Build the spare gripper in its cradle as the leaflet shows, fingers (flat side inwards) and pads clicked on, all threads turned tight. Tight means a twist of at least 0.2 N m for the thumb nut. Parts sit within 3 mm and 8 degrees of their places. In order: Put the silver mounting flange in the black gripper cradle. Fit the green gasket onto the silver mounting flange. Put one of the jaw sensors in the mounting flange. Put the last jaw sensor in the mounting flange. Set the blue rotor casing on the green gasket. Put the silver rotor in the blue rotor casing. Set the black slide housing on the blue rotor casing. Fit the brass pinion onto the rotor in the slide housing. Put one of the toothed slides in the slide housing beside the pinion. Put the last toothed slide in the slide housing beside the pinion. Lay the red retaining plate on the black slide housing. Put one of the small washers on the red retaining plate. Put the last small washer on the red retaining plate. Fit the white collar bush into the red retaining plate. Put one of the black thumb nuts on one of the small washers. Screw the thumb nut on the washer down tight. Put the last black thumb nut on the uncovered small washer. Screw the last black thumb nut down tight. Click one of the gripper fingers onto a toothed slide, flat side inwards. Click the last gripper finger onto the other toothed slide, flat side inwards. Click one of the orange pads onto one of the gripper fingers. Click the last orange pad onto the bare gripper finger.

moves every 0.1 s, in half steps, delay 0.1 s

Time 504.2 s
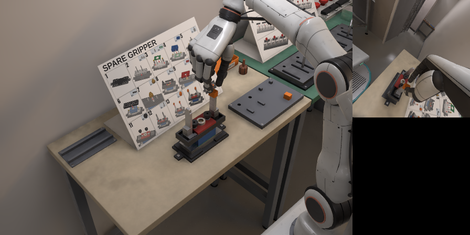C542 R520680491499600501428499430007t522546677i523587678m509562605r486558590l469557582e585631427

R524468511500528500500l501499502
R530496514500536500500r500499502
R531512516500538500500
R531516516500538500500l501499501
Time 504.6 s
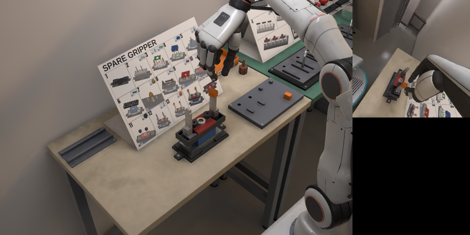C542 R525673494499600500416499446006t522546677i522587678m509562605r486557593l470556584e588630423

R531516516500538500500
R533514517502538500500
R533514517502538500500
R531516516502538500500
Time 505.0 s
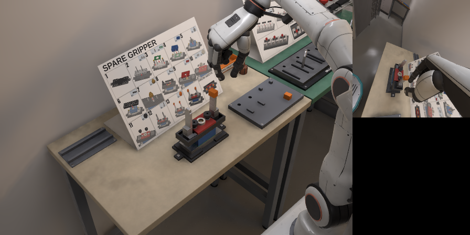C542 R531676498499600499404499472006t522546677i522587678m509562605r486557594l470555585e591629416

R531516516502538500500
R531514516504536501500
R531514516504536501500
R531516516502538500500
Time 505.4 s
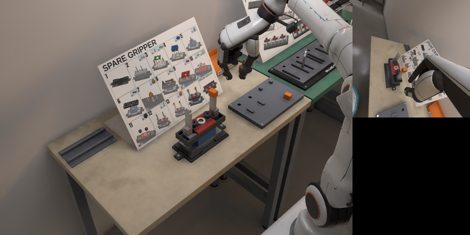C542 R538680502499600500400499500006t522546677i522587678m509562605r486557594l470555585e594629408

R531516516502538498500
R531516516502538498500
R531516516502538500500
R531516516502538500500
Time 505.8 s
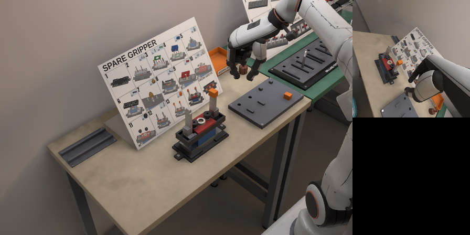C542 R544683505499600500404499529006t522546677i522587678m509562605r486557594l470555585e595629400

R531514516502538498500
R531516516502538498500
R531516516502538498500
R531516516502538498500
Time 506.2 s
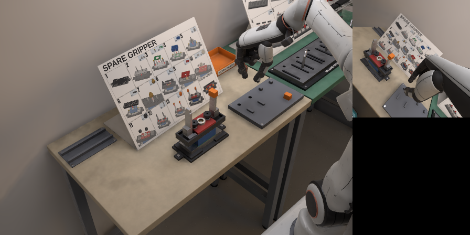C542 R551687509498600500416499555006t522546677i522587678m509562605r486557594l470555585e595630394

R531514516502538498500
R531516518500538498500
R529516518500538498500
R529516516502536498500
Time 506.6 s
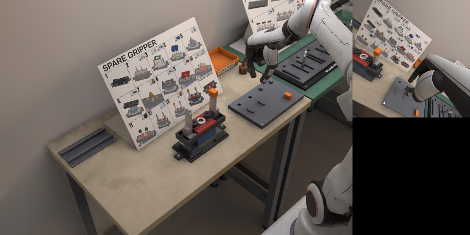C542 R558690513498600500436499577006t522546677i522587678m509562605r486557594l470555585e596631389

R531514516502536498500
R531516516502538498500
R529516518502538498500
R529516518500538498500
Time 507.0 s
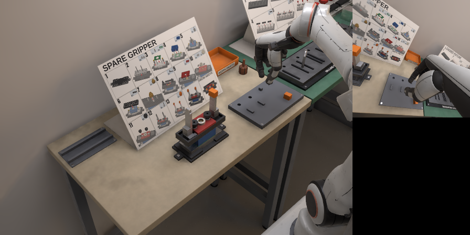C542 R565694517498600500460499592006t522546677i522587678m509562605r486557594l470555585e596631387

R529516518500538498500
R529516518500536498500
R529516518501538496500
R529516516501538496500
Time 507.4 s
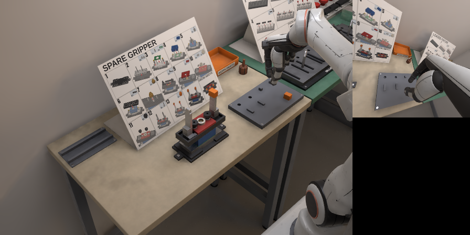C542 R571697521497600500487499599006t522546677i522587678m509562605r486557594l470555585e597631387

R529516516500536498500
R531516518500536498500
R531516518500538498500
R529518518500538498500
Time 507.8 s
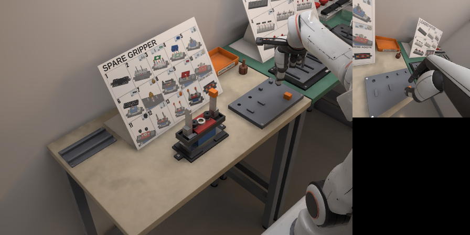C542 R578701525498600501516500599006t522546677i522587678m509562605r486557594l470555585e597631390

R529516518501538496500
R529516518499538496500
R529516518500536498500
R527518516500534498500
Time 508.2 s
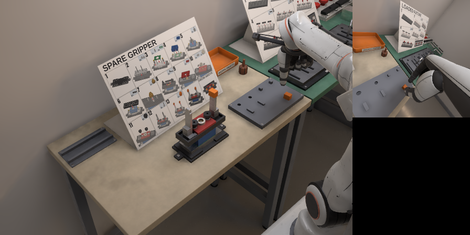C542 R583704528498600501541500591006t522546677i522587678m509562605r486557594l470555585e596630396

R524528513498530498500
R518542512498524498500
R511548506500514498500
R504546503500506498500
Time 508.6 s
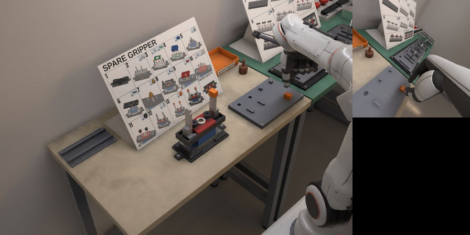C542 R589709531498600501562501579006t522546677i522587678m509562605r486557594l470555585e595629403

R500534500
R500522500
R500512498
hold
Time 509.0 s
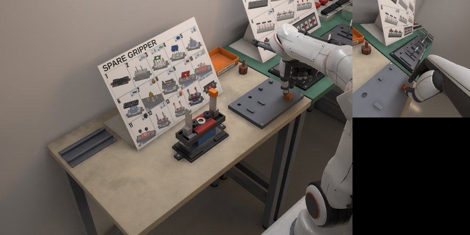C542 R590718532499600501565500576006t522546677i522587678m509562605r486557594l470555585e594629406

hold
hold
R500504498500502500500t499498500i499502500
R503512496500504498500
R503518496
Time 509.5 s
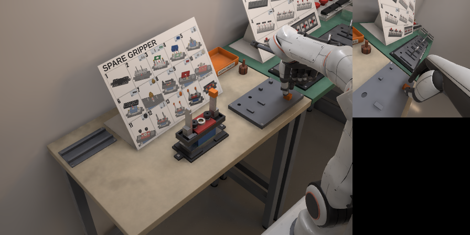C542 R590719532499600501566500576007t522546677i522587678m509562605r486557594l470555585e594629406

R500520498500502500500
R500516500
R500512500
R500508498
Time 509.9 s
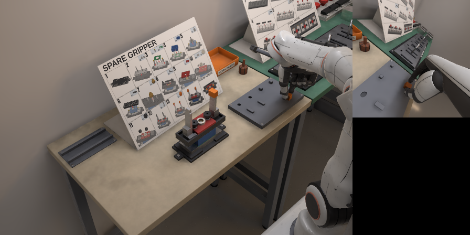C542 R590723532499600501567500574009t521544677i522588678m509562606r486557594l470555585e594629408

R500504498
hold
R500500500
hold
Ri500501500
Rt500503500i501497500
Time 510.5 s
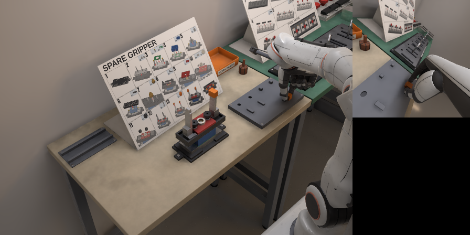C542 R590725532499600501567500574009t521544677i522588678m509562606r486557594l470555585e594629408

Rt500506500i501495500
Ri501495500
Rt500505500i500495500
Rt501503499i500496499
Rt501508497i501491497m500500496r500501497l500501497
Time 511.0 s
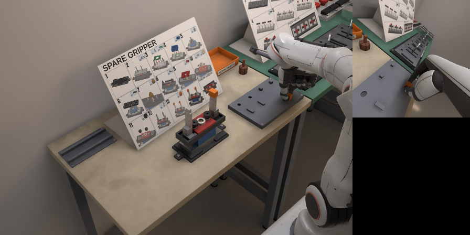C542 R590724532499600501567500574004t521548677i523584679m509562605r486557594l470555585e594629408

Rt502513495i502487495r500500496l501500496
Rt501514495m500500495r500500496l501501496
Rt501515496i502487496m500500495r500500496l501501496
Rr500500496l501501496
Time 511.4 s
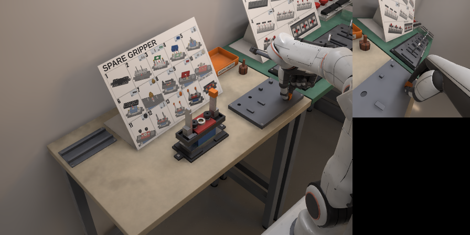C542 R590725532499600501567500574002t521549676i523583678m509562602r486557590l470556581e594629408

Rm500500496r500500496
Rm500500496r499501496l500500497
Rt502513496m500500496r499501496l500500497
Rm500500496r499501496l500501497
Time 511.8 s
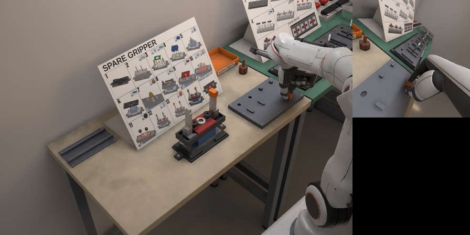C542 R590725532499600501567500574002t521549676i523583678m509563597r487557586l471557577e594629408

R500492498m500500496r500501497l500501497
R500484498
R500474500m500501496r500502498l500501498
R500468500
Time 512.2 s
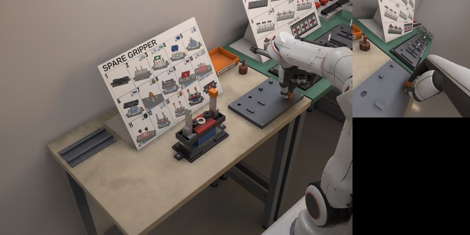C542 R590723532499600501567500574002t521549676i523583678m509563592r486558581l469558573e594629407

R502460500
R502456498r499502499l500501500
R500460500
R500470500
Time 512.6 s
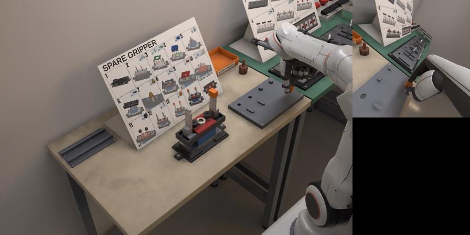C542 R590715532499600501567500574003t521549676i523583678m509564589r486560580l469559572e594629405

R500482500
hold
hold
hold
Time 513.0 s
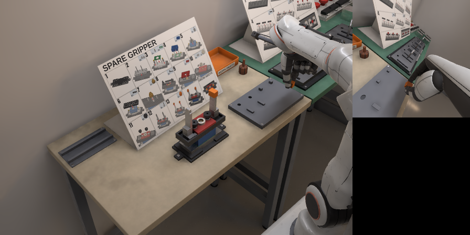C542 R590711532499600501567500574003t521549676i523583678m509564589r485561580l469560572e595629404

hold
R492494490
R482488480500502500500
R470480467
R461476458
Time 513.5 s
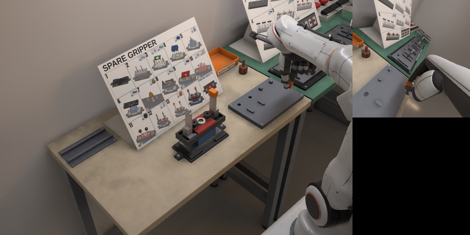C542 R587709529499600501567500574003t521549676i523583678m509564589r485561580l469560572e595629403

R450470445500502500500
R439464437
R434460434498502500500
R432460433498502502500
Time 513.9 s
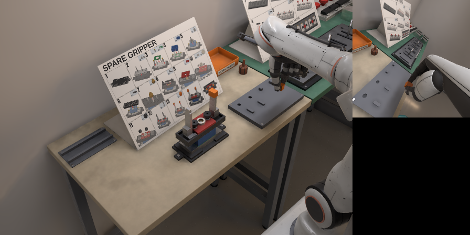C542 R576702517500600503568498573003t521549676i523583678m509564589r485561580l469560572e599630395

R431462435496504501500
R429462437
R426464442496502501500
R421464446
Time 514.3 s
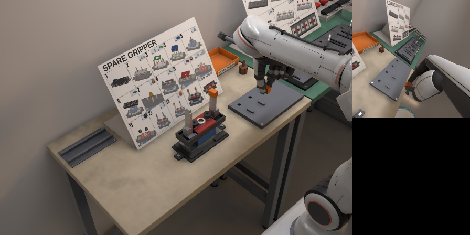C542 R561694503500600503570498571003t521549676i523583678m509564589r485561580l469560572e605631394

R419464447496502501500
R416464451
R415466455496502501500
R414466459
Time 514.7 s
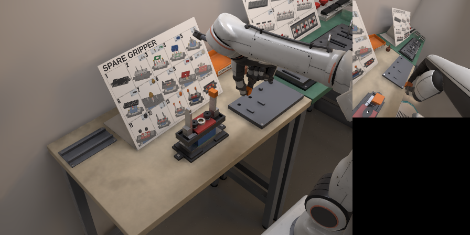C542 R546687493500600503571498570003t521549676i523583678m509564589r485561580l469560572e605630400

R412468460497502504500
R411468464497502504500
R409468464498502502500
R409468466
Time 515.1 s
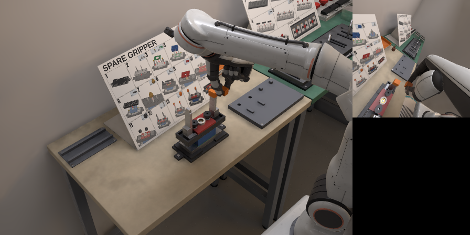C542 R524678483500600503573498568003t521549676i523583678m509564589r485561580l469560572e596629408

R413470466498502502500
R418476470
R430496474
R447518479498500502500
